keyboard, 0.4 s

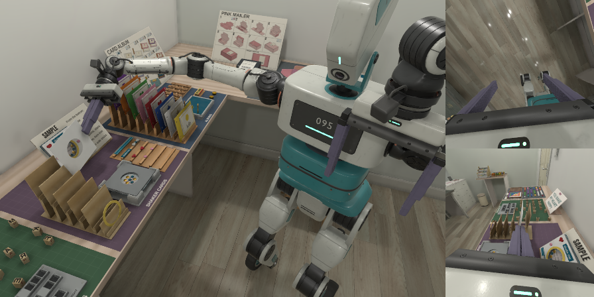R -409 560 779, -19 43 -88, -93 21 30, 1. L 278 385 388, 0 100 0, -76 0 65, 128. Base. Camera 1603, 3 62 78, 100 -4 0

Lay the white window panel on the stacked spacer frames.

R> d26 r7 w40 i5 e3 l10 x1
